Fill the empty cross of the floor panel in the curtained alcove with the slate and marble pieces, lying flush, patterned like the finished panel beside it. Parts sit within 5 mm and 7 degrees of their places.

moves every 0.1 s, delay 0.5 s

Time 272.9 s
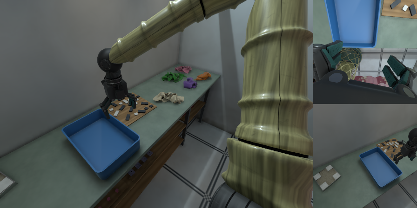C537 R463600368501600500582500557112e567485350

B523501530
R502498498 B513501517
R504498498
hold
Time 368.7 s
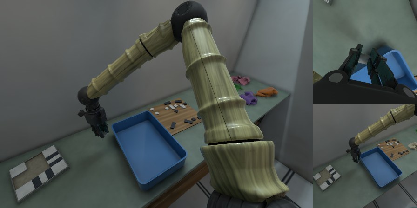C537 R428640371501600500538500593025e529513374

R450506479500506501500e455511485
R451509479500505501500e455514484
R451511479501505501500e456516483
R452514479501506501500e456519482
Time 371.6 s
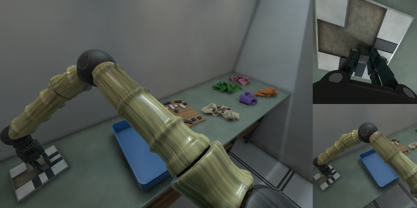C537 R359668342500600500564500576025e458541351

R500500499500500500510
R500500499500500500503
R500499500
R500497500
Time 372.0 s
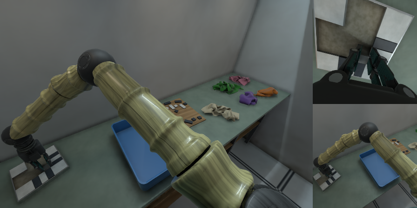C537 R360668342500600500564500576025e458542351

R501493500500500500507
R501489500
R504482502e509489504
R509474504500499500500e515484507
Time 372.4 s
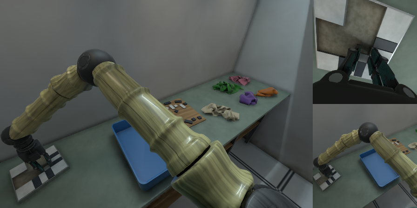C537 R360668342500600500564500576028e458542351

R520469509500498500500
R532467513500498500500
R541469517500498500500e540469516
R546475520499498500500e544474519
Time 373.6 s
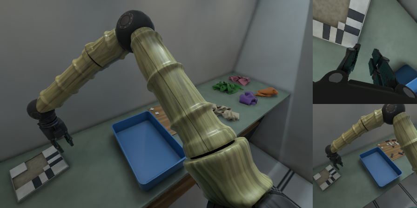C537 R391643356499600500560500580035e489519362

R552498523e549496509
R552499523500498499500e549498508
R552500522500497499500e550499506
R552500522e550500504
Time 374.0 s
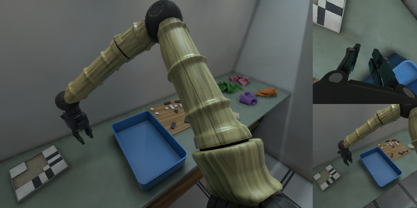C537 R414640365499600500557500582035e509513368

R552500522500498499500e552503503
R552500523500497499500e552504501
R552500523e552505499
R551500523500498499500e551506497
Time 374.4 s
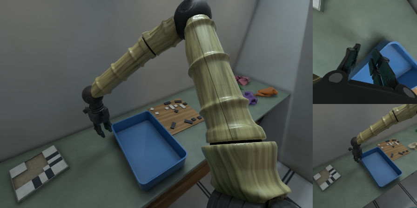C537 R437640375500600500554500584035e531511373

R551500522500498499500e552508496
R552500522500498499500e552510494
R552499522501497500500e551510491
R552500523e551512489
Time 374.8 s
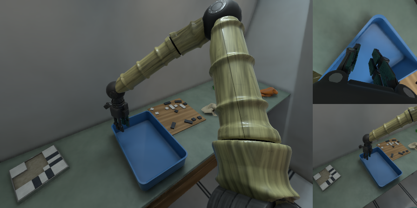C537 R462640386500600500550500586035e560513374

R552500522500498499500e549515488
R552500523500498499500e547517487
R551499523500498499500e546518485
R552499523501498499500e546519483
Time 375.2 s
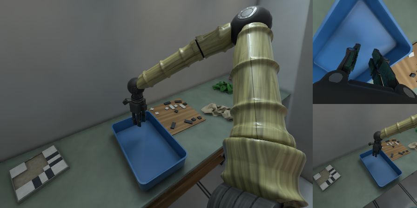C537 R485640396499600500547500588035e584518371

R552501523501497499500e543521483
R551502522e539524484
R552505523500498498500e537526484
R551508523500498499500e534527484
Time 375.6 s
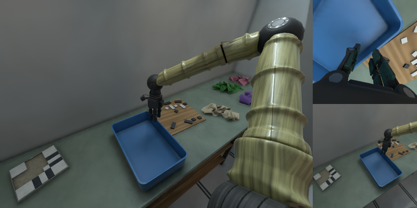C537 R505640404499600500545501590035e601523367

R550513522501498499500e530528485
R548519521501498499500e526529487
R543525519501498499500e519527491
R536531516500498499500e513524495
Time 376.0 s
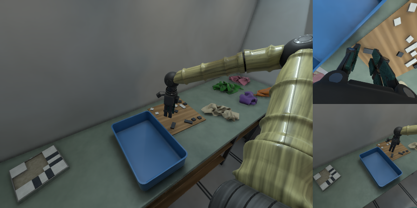C537 R527641414499600500541501591035e621533359

R527534512500498498500e506520500
R516532508
R507525504501499499500
R502517500
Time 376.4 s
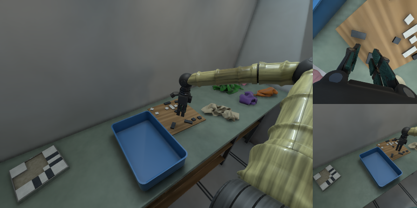C537 R550650424499600500538501593035e637550352

R500510498
R498505498
R497502499
hold
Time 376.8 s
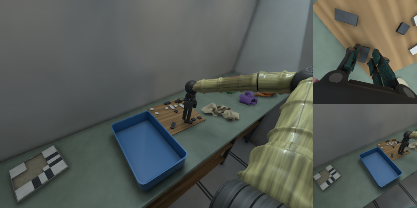C537 R558664427500600499535501594035e637556352

hold
hold
hold
hold
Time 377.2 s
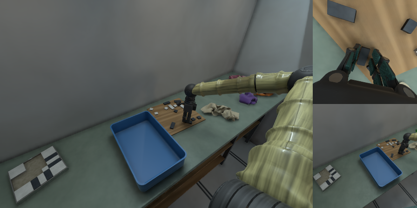C537 R557668426500600499535500594035e634555352

hold
hold
R501502500
hold
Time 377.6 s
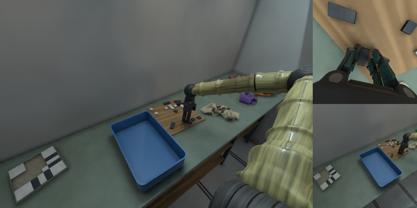C537 R557667427500600500535500594035e635555353

hold
hold
R499502500
R498504499
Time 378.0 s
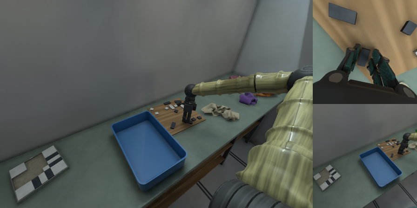C537 R558667428500600500535500594035e637556354

R498505499e500504501
R499505499e500504501
R499504499e500503501
R499502499e501503500
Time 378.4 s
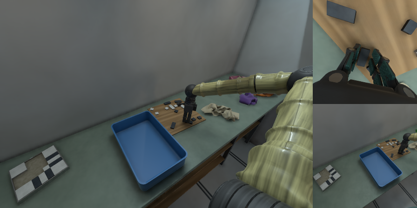C537 R558668428500600500535500594035e636556354

Re502503499
hold
hold
R500500499500499500485
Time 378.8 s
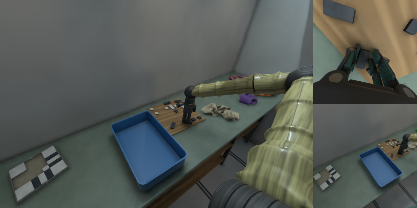C537 R558671427500600500535500594035e635557354

hold
R500500500
hold
hold
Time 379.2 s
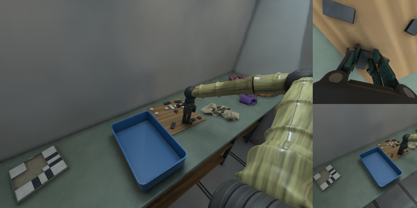C537 R558671428500600500535500594035e635557354

R500500500500500500494
hold
hold
R499494499
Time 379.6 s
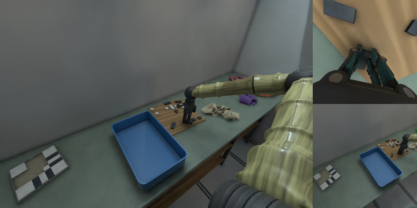C537 R559671428500600500534500594025e636557355

R499486499
R497475499500501500500
R493467497500502500500
R483460493e500486496
R472458490500502500500e492478501
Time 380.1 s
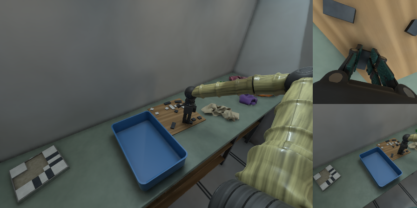C537 R559670428500600500534500594025e636557354

R462463487500502499500e484473507
R454470485500502499500
R450478482499502500500
R448483482500502501500e470475515
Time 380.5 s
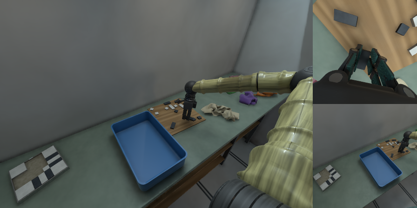C537 R554657426500600500536500593025e637554351

R446488482500502501500e468480516
R447493483500502501500e465482517
R448497484500502501500e463483517
R450499485500502501500e461484516
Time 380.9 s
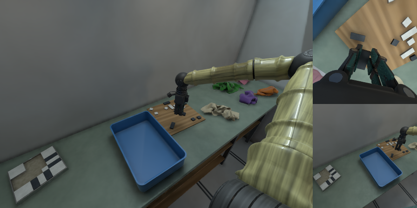C537 R535644419501600500539500592025e624539355

R452500485499502501500e459486516
R452501486499503501500e457487515
R449501485e455488514
R446499483500502501500e453488512
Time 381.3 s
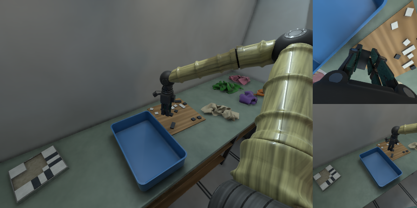C537 R517640414501600500541499591025e613530362

R446498482500502501500e452489510
R447499484500502501500e452491509
R449501485500502501500e452493507
R449500485500502501500e452494505
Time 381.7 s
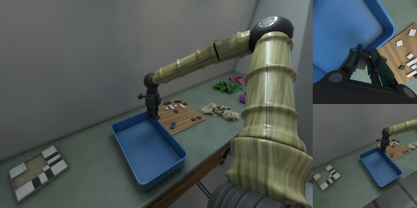C537 R493641406501600500545500589025e589521370

R447499483500503501500e452496504
R447498483e452497503
R448500483500502501500e452498501
R448500484500502501500e452499499
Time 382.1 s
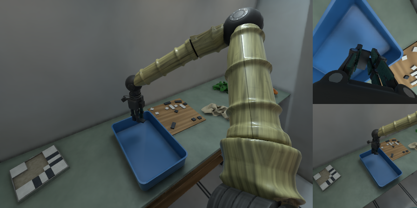C537 R473640400501600500547500588025e573517374

R448500484500502501500e453501498
R448499483500502501500e453503497
R449499483500502501500e454503495
R449500483500502500500e454505493
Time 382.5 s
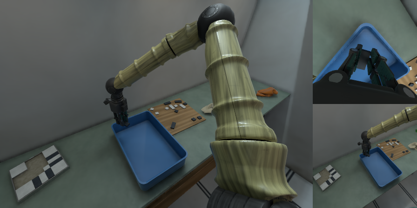C537 R448640392501600500551500586025e546515376

R449500484501502500500e454506492
R448500484501502501500e455508491
R449500484500502501500e456508490
R449501483500503501500e456511489
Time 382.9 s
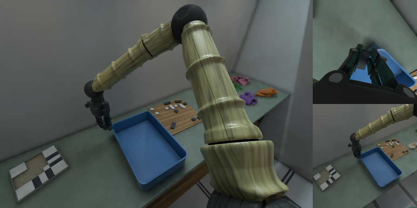C537 R425640385500600499553500585025e525516374

R448502483e457512487
R449504483500502501500e456515486
R449505484500502500500e456517485
R449506484500502500500e457519484
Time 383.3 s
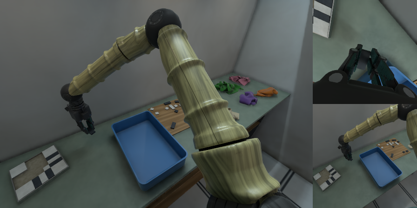C537 R403641377501600500556500583025e504519370

R450509483501502501500e458520482
R450511484501502501500e459523481
R451514484500502501500e459527480
R453518485500502501500e460530479
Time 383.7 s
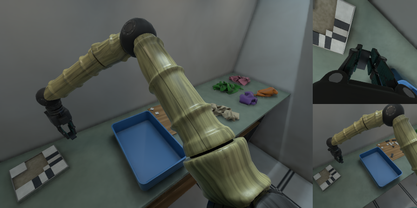C537 R383642371501600500558500581025e490523366

R457524487501502501500e463534480
R463528489501502501500
R474529492501502501500
R484527496
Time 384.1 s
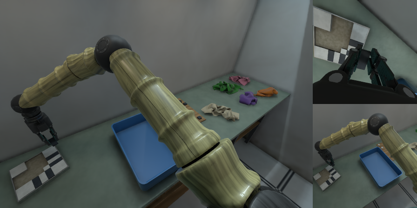C537 R358647363501600499561500579025e466537356

R493521499
R498515500500501500500
R500510501
R501505501
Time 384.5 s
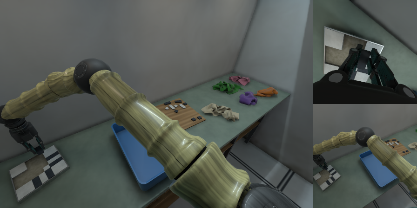C537 R342658357501600500563500577025e452551348

hold
hold
hold
hold
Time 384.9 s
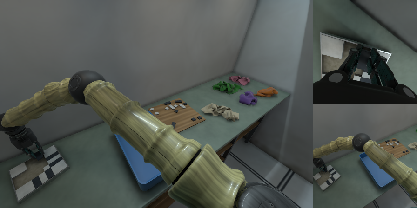C537 R340666357500600500564500577025e449557346

hold
hold
R500499500
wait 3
R500501500
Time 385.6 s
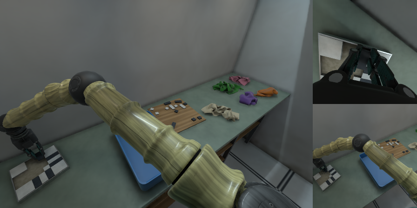C537 R340666357500600500564500577025e449557346

R500503500
R500504500
R500504500
hold
R501501501
hold
R500501501
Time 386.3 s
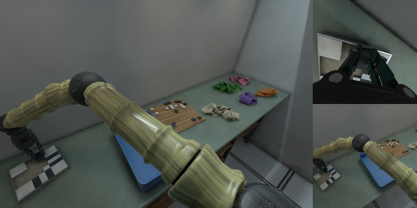C537 R340667357500600500564500577025e448558346

hold
hold
R500500500500500500510
hold
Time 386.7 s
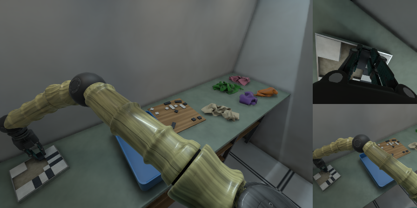C537 R341668358500600500564500577025e448558346

hold
R500498500
R500495500e504499503
R501491500500499501500
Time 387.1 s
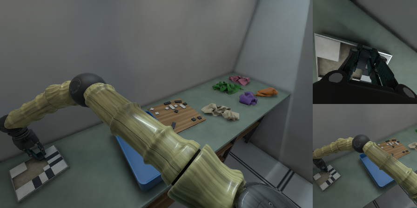C537 R340668358501600500564500577026e448559346

R503486500
R507478502500498500500
R514471504500497500500
R526468509500496500500
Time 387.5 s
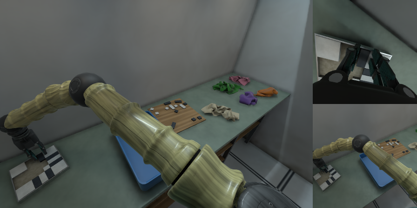C537 R340667358500600500564500577035e449558346

R537468514500496500500e534464521
R544473517500496499500e540468524
R546479518499495499500
R548485520499495499500
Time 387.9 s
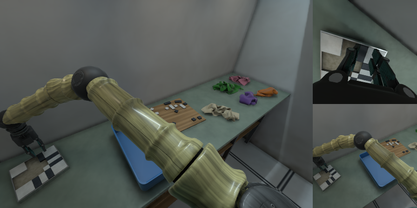C537 R343660359500600500562500578035e451554348

R550488521500496499500e543478521
R550490521500496500500e544482521
R549491522500495500500e544484519
R549494522500495499500e543487517
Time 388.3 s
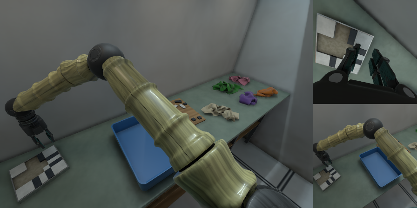C537 R359648364500600501557500582035e465539356

R550496523499495499500e544489516
R550497523499496499500e544492515
R549497524500496499500e545493514
R549498524500496499500e544496513
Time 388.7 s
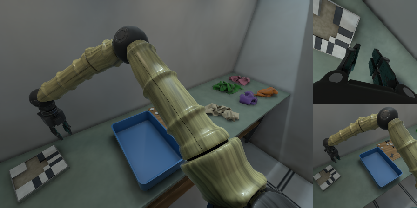C537 R382642375499600501551500586035e488527367

R548499525500495499500e544497512
R548500525500495499500e544499510
R548500526500496499500e544500509
R547500526500496500500e544501507
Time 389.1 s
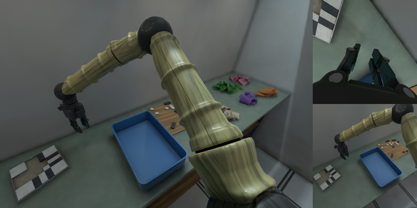C537 R404641385500600500545500589035e508522373

R547499527500495500500e544501506
R548500527500495499500e543504505
R547499527500496499500e542505504
R546500528500496499500e542506502
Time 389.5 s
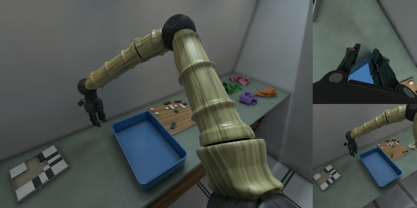C537 R423640394500600500539500592035e523522377

R546500528500496500500e541507501
R545500528500495500500e539508500
R545499529501495499500e537508499
R545499530501496499500e536508498
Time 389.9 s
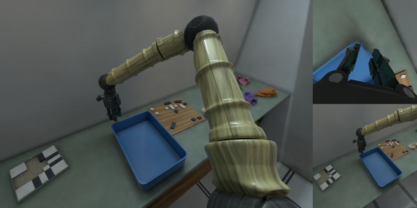C537 R446640408500600500532500595035e547523380

R544500530500496499500e534510498
R544500531500495499500e533512498
R543500531501495500500e531512497
R543500531501496500500e528511496
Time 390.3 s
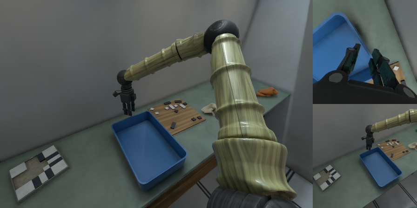C537 R466640420500600500525500597035e565527380

R543500531500496499500e526512496
R543500532500496499500e523512497
R542502533500496500500e521512497
R542503533501495500500e518513498
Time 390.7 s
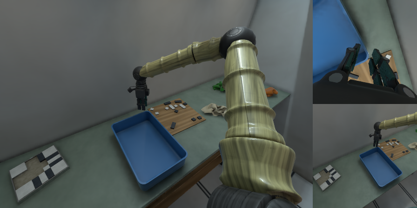C537 R485641434500600500518500598035e580532379

R542503533501495499500e515512498
R541504533501496499500e511513500
R540506534501496500500e509514501
R540508534500496500500e505515503
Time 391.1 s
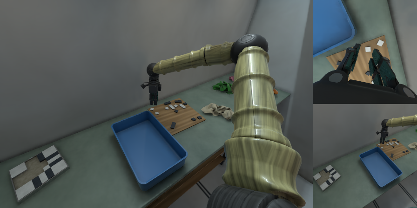C537 R504641448499600499512501599035e591538378

R539510534500495499500e501515504
R538513534501495499500e498515505
R536516534501496499500e496517505
R532518531501496500500
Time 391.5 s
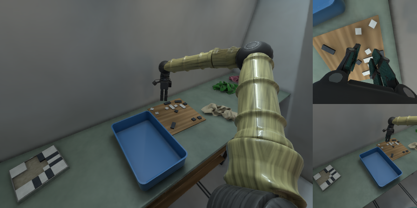C537 R522643463499600500505500600035e596543378

R528521527501496500500
R522523521501497499500
R515523515501497499500
R509522510
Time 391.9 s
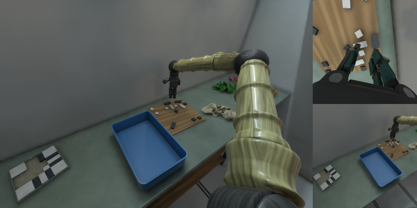C537 R539649478500600499498501600035e596551380

R505520506501498500500
R501515502
R500511500501499500500
R499506499
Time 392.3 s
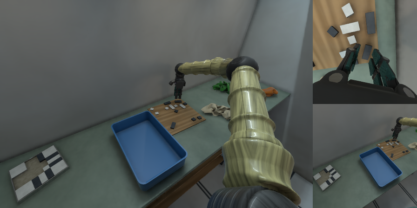C537 R549659488500600499493501600035e591559383

R499503499
R498501499
hold
hold
